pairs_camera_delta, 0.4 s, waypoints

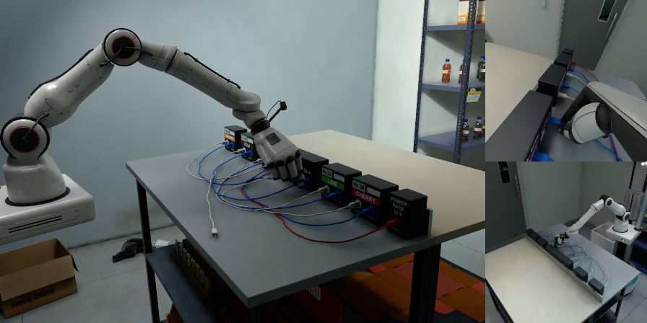R 174 63 1363, 37 83 42, 37 29 -89, 0, tips 19 57 177, 23 77 179, 9 62 90, -14 59 81, -31 59 73. Base. Camera 492, -4 -96 -28

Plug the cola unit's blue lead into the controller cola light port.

position x=+9 y=-8 z=+7 rotation rx=+0.2 ry=-0.2 rz=-0.7 thumb thumb_x=+4 thumb_y=+20 thumb_z=-7 index index_x=+4 index_y=-23 index_z=-9 middle middle_x=+0 middle_y=+1 middle_z=-1 ring ring_x=+0 ring_y=+3 ring_z=-1 little little_x=+0 little_y=+0 little_z=-1
